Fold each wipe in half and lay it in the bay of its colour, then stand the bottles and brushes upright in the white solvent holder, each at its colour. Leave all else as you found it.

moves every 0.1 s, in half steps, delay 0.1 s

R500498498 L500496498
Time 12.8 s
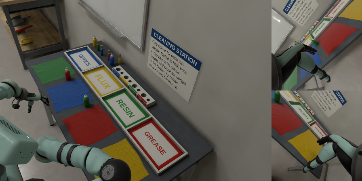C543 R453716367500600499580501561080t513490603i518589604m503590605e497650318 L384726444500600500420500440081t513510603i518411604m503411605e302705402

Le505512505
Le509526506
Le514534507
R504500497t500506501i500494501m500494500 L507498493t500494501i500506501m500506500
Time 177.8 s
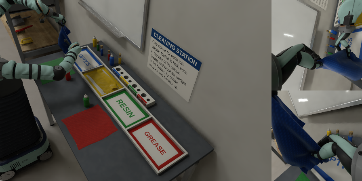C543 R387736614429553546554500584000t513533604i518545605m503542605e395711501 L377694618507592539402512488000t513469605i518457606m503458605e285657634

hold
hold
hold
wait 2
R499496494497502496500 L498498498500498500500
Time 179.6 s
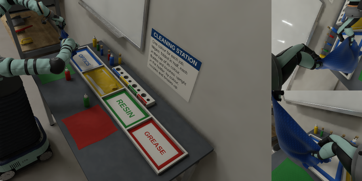C543 R395732596454581537567504574000t513533604i518545605m503542605e401688489 L375700617502597524406510468000t513469605i518457606m503458605e286658634

R504482467485508485500 L493516495490488500500
R502480467483506485500 L493518495492490500500
R502480469483508485500 L491518496492490500500
R498480472484508483500 L491518496490490500500
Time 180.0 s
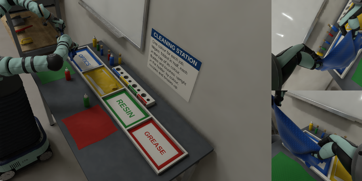C543 R396729589466589530572504569000t513533604i518545605m503542605e401680486 L374705616501598517409508459000t512469605i518457606m503458605e286659635

R497480474484508483500 L491520496490490500500
R493480477483508485500 L491522496489490498500
R492482479483508485500 L491522496491490498500e500506502
R491486484485506485500 L491520496492490500500
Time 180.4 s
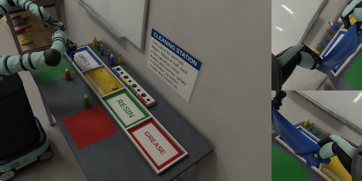C543 R396726583479596520577503564000t513533604i518545605m503542605e399672486 L372711615500600509413505452000t512469605i518457606m503458605e286661636

R491488485487506486500 L491518496492490500500
R491490487487506488500 L493518495492492500500
R492492489488506490500 L493516495494494499500
R492492491492504489500 L493514495496494499500
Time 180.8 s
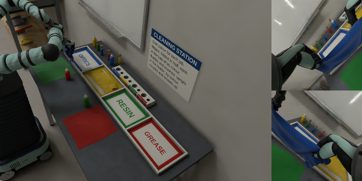C543 R395724580490599512580501560000t513533604i518545605m503542605e398666488 L371715614500600503416502446000t512469605i518457606m503458605e286662636

R493492493492504491500 L493510497496494501500
R493492495495504495500 L495506497496496501500
R495496497495502497500 L497504496
hold
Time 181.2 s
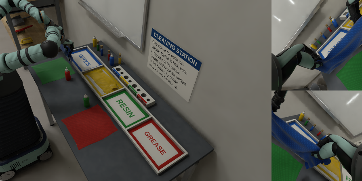C543 R394723579495600507582500558000t513533604i518545605m503542605e396663491 L370718613500600500418500443000t512469605i518457606m503458605e286663637

R498496498 L498498498
hold
L498496498500498500500
R498498498
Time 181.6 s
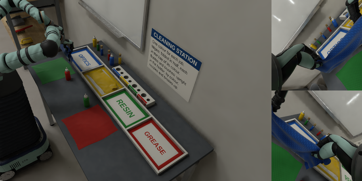C543 R394723579496600506582500558000t513533604i518545605m503542605e396663491 L370718613500600500418500442000t512469605i518457606m503458605e286663637

hold
hold
hold
hold
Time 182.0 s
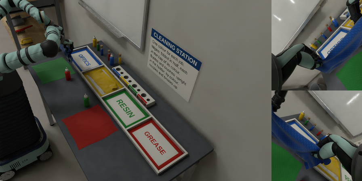C543 R394723579496600506582500558000t513533604i518545605m503542605e396663491 L370718613500600500419500442000t512469605i518457606m503458605e286663637

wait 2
L498498498
R497502496 L495504497
R495510495 L495510497
R495514495 L493514497
R495518497 L493518495
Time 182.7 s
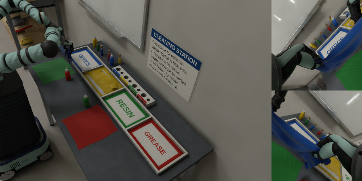C543 R394725578496600506582500558000t513533604i518545605m503542605e396663491 L370720613500600500419500442000t512469605i518457606m503458605e286664637

R493522497 L493522495
R493526495 L493526495
R495532495 L495530495
R495534495 L495532495
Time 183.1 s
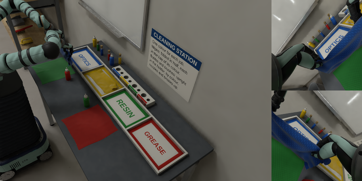C543 R393731578496600506582500558000t513533604i518545605m503542605e397666492 L368726612500600500419500442000t512469605i518457606m503458605e287666637

R497536496 L495534497
R500538498 L498536498
R502538502 L502536502
R507534505 L507534507
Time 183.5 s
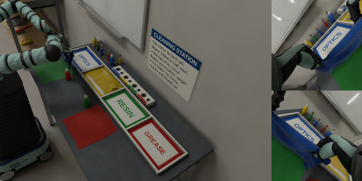C543 R393740577496600506582500558000t513533604i518545605m503542605e398671493 L368735612500600500419500442000t512469605i518457606m503458605e288671638

R515530511 L515528513
R522524516 L522524516
R524520518 L526520519
R524514518 L526518519
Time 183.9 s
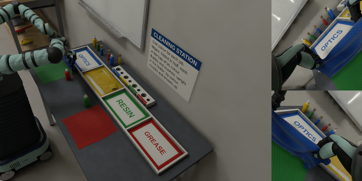C543 R397747580496600506582500558000t513533604i518545605m503542605e398676496 L373742615500600500419500442000t512469605i518457606m503458605e290676638

R524512518 L527514521
R524510518 L529512521
R524510518 L529512521
R524510516 L529512521
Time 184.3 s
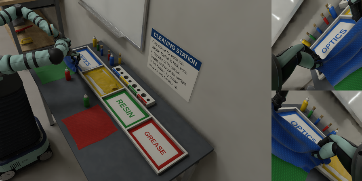C543 R403750585496600506582500558000t513533604i518545605m503542605e398679499 L379746620499600500419500442000t512469605i518457606m503458605e294681637

R524508516 L529514521
R524508518 L527514521
R522510516 L527514521e520516488
R522510516 L527516521e522518486
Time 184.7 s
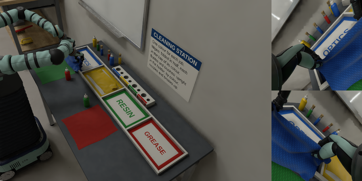C543 R408753589496600506582500558000t513533604i518545605m503542605e398682502 L386749625499600500419500442000t512469605i518457606m503458605e297685635

R522508516 L527518521e523522483
R521506514 L526516519
R519508515 L526516517
R521510514 L526516519
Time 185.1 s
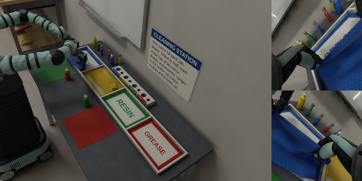C543 R413756593496600506582500558000t513533604i518545605m503542605e397685505 L392754630499600500419500442000t512469605i518457606m503458605e302688632

R519510515 L524516520
R517508513 L522514518
R514506509 L519510515
R512506510 L517508513
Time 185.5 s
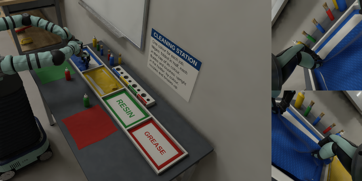C543 R418759596495600506582501558000t513533604i518545605m503542605e396689509 L398758634499600500419500442000t512469605i518457606m503458605e306693628

R512504508 L515508511
R509504506 L514506509
R507504507 L512504508
R507502507 L508502509
